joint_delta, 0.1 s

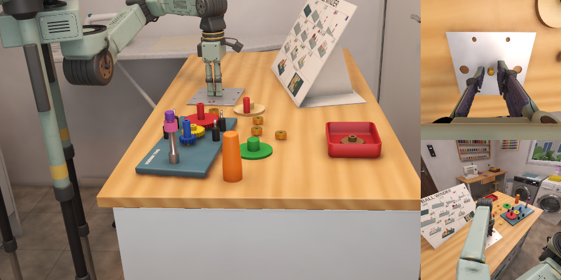R joints -59 107 74 126 67 93 -40, 585 -48 28, 0 0 -100, -49 -87 0, 26. Torso joints 592. Base. Camera 253 -1428 473, 20 90 -40, 97 -24 -6

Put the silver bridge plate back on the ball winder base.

R500499501501501499500500 B500500500
